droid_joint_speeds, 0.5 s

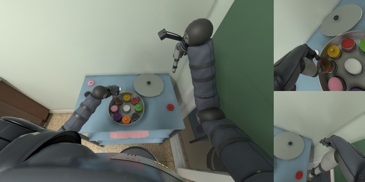R joints 52 1 -29 103 8 -115 32, 575 -54 372, 0 0 -100, 100 0 0, 96, tips 15 -12 123, 21 106 124, 4 106 125, -13 107 122, -28 104 102. L joints -6 27 -8 118 14 -71 19, 451 260 94, -1 0 -100, -100 1 1, 1, tips 16 -36 124, 17 -59 125, 7 -45 63, -10 -43 56, -22 -42 51. Torso joints 838. Base. Camera 121 19 719, 55 16 -82, 27 -96 0

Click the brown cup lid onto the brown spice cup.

[0.00, 0.00, 0.00, 0.00, 0.00, 0.00, 0.00, 0.00, 0.000, 0.000, 0.000, 0.000, 0.000, 0.000, 0.000, 0.000, 0.000, 0.000, 0.000, 0.000, 0.000, 0.000, 0.000, -0.01, -0.03, -0.02, -0.05, -0.06, 0.05, 0.02, 1.00, 0.000, 0.000, 0.000, 0.000, 0.000, 0.000, 0.000, 0.000, 0.000, 0.000, 0.000, 0.000, 0.000, 0.000, 0.000, 0.000, 0.000, 0.000, 0.000]
